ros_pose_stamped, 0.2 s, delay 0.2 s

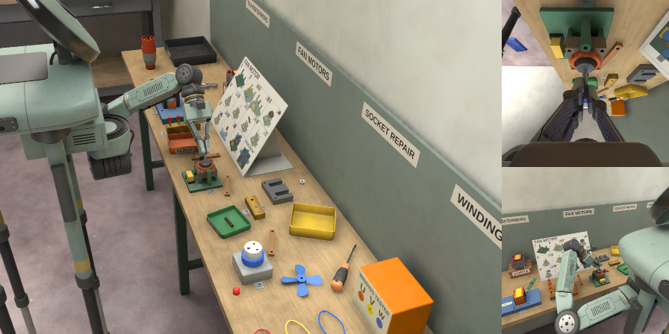R 524 71 121, 1 -70 -71, 100 2 0, 5. Base. Camera 186 -1276 1037, 28 76 -58, 95 -32 3
pose: {position: {x: 0.5236, y: 0.0708, z: 0.1209}, orientation: {x: 0.648, y: 0.660, z: -0.267, w: 0.270}}
gripper: {position: 0.0047}
base: {forward: 0.0000, left: 0.0000, turn_left: 0.000}

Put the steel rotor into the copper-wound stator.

pose: {position: {x: 0.5235, y: 0.0707, z: 0.1032}, orientation: {x: 0.648, y: 0.660, z: -0.267, w: 0.270}}
gripper: {position: 0.0003}
base: {forward: -0.0001, left: -0.0001, turn_left: 0.000}
